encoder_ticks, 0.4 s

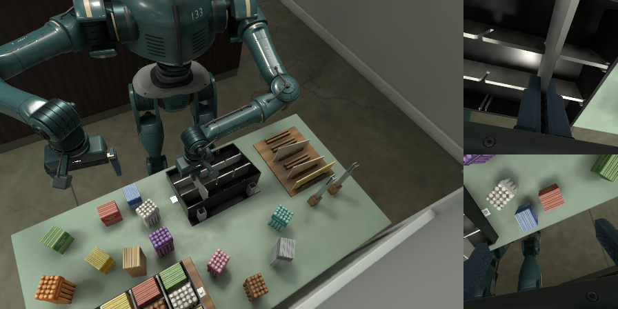R joints 96 56 -82 98 -85 102 -137, 467 -288 324, 0 0 -100, 0 -100 0, 110. L joints 74 10 -95 89 75 -82 92, 417 -23 105, 0 0 -100, 21 -98 0, 3. Torso joints 488. Base. Camera 865 -137 957, -49 26 -83, 32 94 10
3145,2681,1111,3162,1086,3211,491,110,2895,2166,968,3058,2899,1112,3098,3,488,0,0,2048

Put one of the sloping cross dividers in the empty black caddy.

3144,2682,1110,3163,1086,3210,492,110,2869,2158,937,3027,2876,1153,3090,0,489,0,0,2048
